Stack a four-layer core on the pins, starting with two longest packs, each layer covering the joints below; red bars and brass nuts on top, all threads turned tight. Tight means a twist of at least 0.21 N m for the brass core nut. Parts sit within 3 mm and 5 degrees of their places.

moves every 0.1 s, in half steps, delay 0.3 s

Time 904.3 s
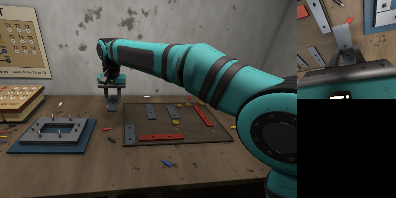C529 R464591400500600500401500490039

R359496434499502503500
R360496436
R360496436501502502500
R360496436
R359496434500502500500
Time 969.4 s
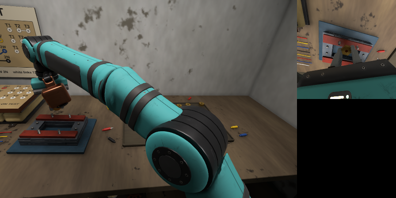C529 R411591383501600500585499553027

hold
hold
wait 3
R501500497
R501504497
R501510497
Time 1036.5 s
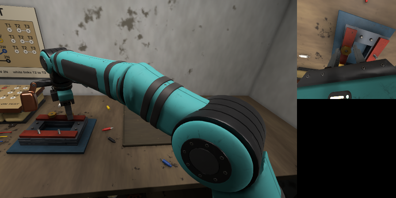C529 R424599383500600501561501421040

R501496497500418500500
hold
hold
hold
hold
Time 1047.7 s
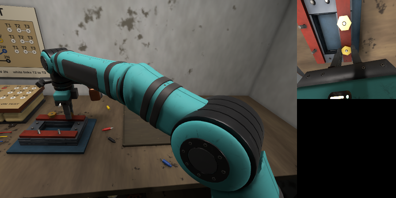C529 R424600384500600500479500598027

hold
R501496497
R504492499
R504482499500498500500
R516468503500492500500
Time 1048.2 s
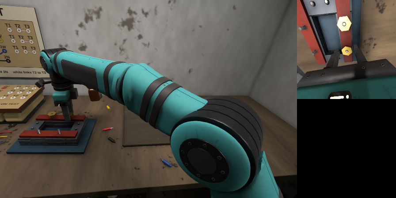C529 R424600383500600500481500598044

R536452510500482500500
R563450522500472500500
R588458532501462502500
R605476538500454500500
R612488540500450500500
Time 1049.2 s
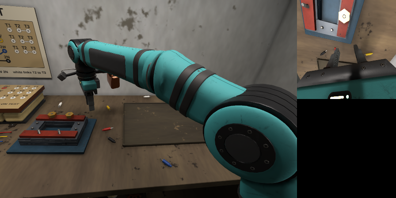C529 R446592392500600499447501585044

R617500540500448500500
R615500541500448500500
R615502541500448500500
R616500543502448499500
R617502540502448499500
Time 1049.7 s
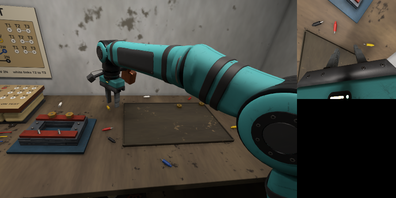C529 R468593401500600499421500561044

R617500540502448499500
R617500540502450499500
R615500541500450500500
R616502543499448498500
R616500543499448498500
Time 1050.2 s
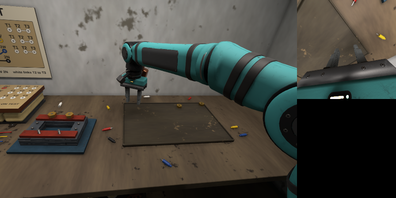C529 R491594409500600500405500530044

R618500542502448499500
R617500540502448499500
R617500540502448499500
R617500540500448500500
R615500541500448500500
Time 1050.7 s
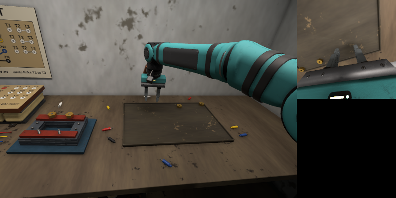C529 R513594418500600500400500496044

R615500541500448500500
R615502541500448500500
R615502541500448500500
R618502542500448500500
R617500540501448497500
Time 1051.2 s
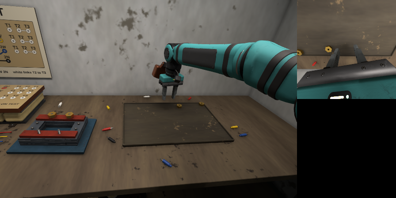C529 R535595426500600500408500461044

R617500540501448497500
R615500541501448497500
R615500541500448500500
R616504543500448500500
R615508541500448500500
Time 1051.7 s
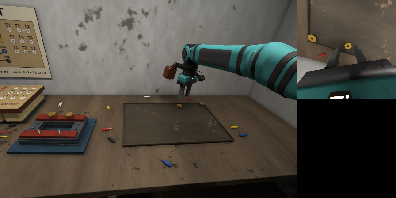C529 R557596435500600500427500432044

R610518539500452500500
R598530535500458500500
R575538526500468500500
R549538516500478500500
R526530507
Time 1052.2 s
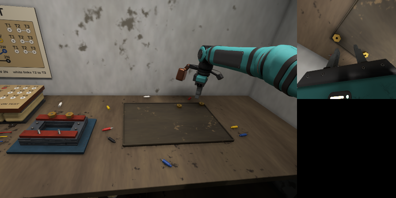C529 R579598443500600500454500411044

hold
hold
hold
hold
hold
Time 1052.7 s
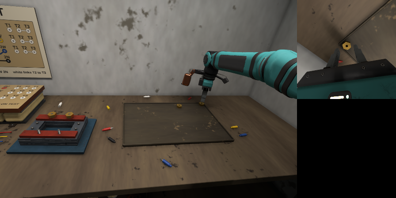C529 R587604446500600500466500406044

hold
hold
R499496496
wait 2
R499504498
R499512498
R499528498
R499538498
R499536498
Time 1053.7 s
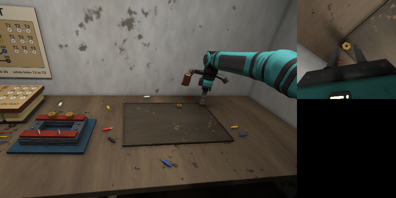C529 R587604446500600500466500406044

R499528498
hold
R501504497
hold
R501498497500500500460
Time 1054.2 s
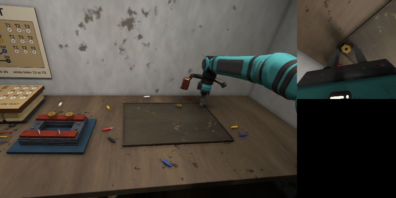C529 R586611446500600500466500406044

R501498497500500500460
R501498497500500500460
hold
R501496497
R501486497
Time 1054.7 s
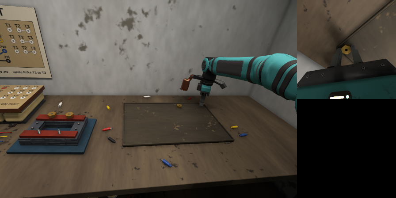C529 R586612446500600500466500406027

R501470497
R497438497
R491410493502496499500
R468390482502488499500
R440388469500478500500
R408412453500466500500
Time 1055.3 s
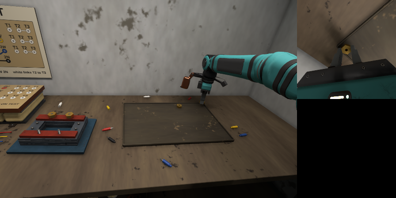C529 R586607446500600500466500406027

R385442442500456500500
R369470433500450500500
R364486430500448500500
R361492429498448501500
R361496429498448501500
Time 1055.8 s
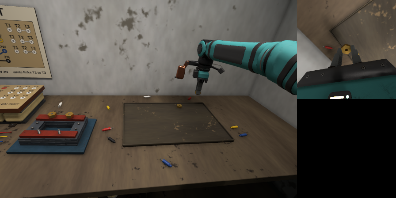C529 R572590439500600501484501401027

R361496429498448501500
R361498429500448500500
R363496429500448500500
R361496429501448502500
R361498429499448503500
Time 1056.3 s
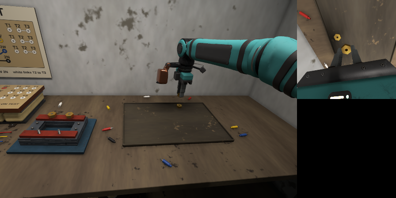C529 R545589426501600500519500402027

R361498429499448503500
R361496429498448501500
R361496429500448500500
R361496429500448500500
R363496429501448502500
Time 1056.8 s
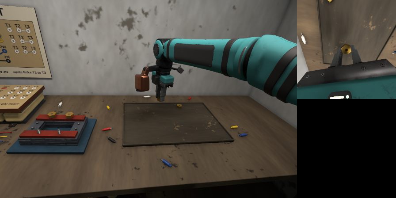C529 R517589412500600500552500415027

R363496429499448503500
R363496429499448503500
R361498429498450501500
R359498430500448500500
R361496429500448500500
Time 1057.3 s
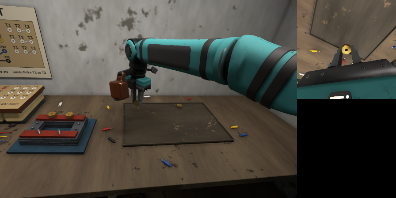C529 R490589399500600500578500438027

R361496429500448500500
R363496429500448500500
R361498429498448501500
R361496429499448503500
R361496429499448503500
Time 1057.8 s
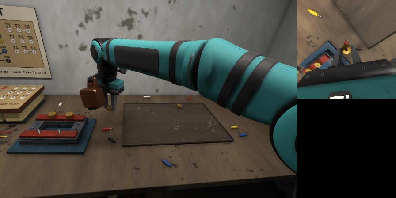C529 R463589385501600500595500469027

R361496429501448502500
R361496429500448500500
R361496429500448500500
R364498430500450500500
R377504436500454500500
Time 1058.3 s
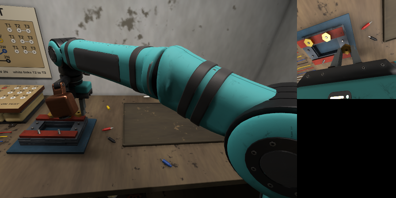C529 R436589372500600500600500503027

R394510443501460502500
R425518459501472502500
R457520475501482502500
R481512488
hold
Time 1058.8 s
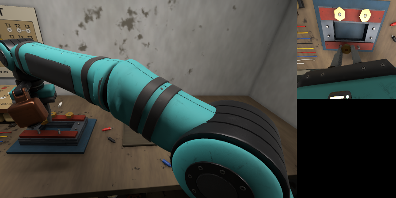C529 R411590360500600500594499534027

hold
R501498497
hold
hold
hold
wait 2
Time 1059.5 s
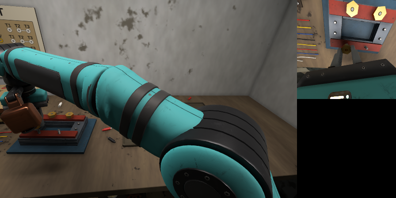C529 R407593357500600500592500540027

hold
R502496499
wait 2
R506498498
R507502495497500499500
R507508495
R503512497
R501516497500500500500
R501518497
R501516497
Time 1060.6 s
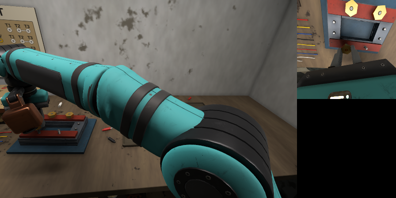C529 R408594357500600499592500540027

R501514497
hold
hold
hold
R501498497500546500500
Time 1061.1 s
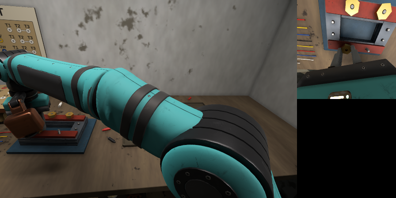C529 R408598357500600500592500540027

R501498497500594500500
R501500497500634500500
R503500497500650500500
R504500499501654502500
R504500499501654502500
R504500499500654500500
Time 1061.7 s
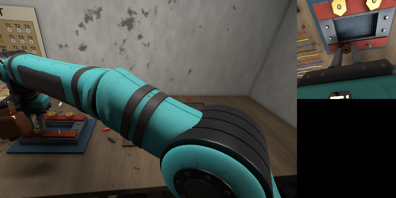C529 R408598357500600500600500504027

R503498497500656500500
R505498496500656500500
R505498496500656500500
R505498496500656500500
R505498496500656500500
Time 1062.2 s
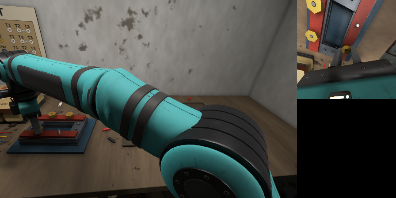C529 R407598358500600500555500416027

R507500495500656500500
R507500495500656500500
R506500493500656500500
R506500493500656500500
R506500493500654500500
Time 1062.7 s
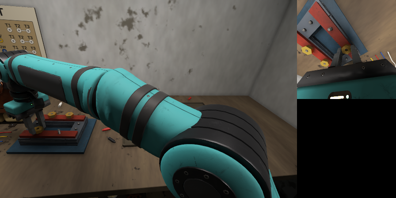C529 R407598358500600500454500411027

R504500494500654500500
R504498492499654498500
R504498492497656499500
R504498492498656501500
R504498492498656501500
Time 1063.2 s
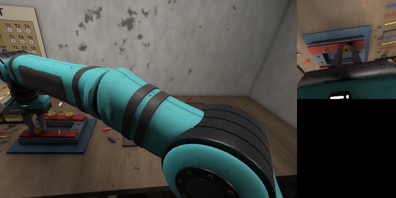C529 R408598358499600501400499495027

R502498493498656501500
R502498493498656501500
R502498493498656501500
R501498496499648503500
R501498496499608503500
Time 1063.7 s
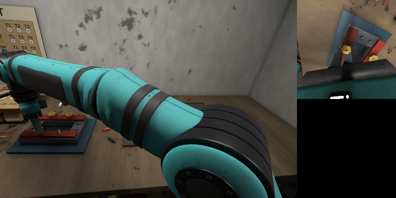C529 R408598358500600501446500584027

R501498496499562503500
hold
hold
hold
hold
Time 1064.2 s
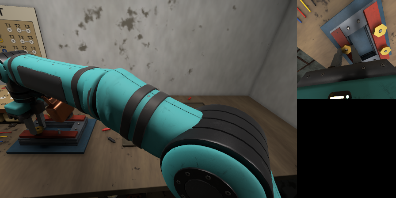C529 R408598358501600500529500596027

R501500496500500500513
hold
R501498497
hold
R502496499500476500500
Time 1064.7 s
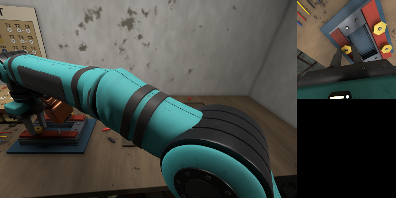C529 R408598357501600500532500595040

R502496499500432500500
R501496497500390500500
R501496497500364500500
R501496497500354500500
R501498497500352500500
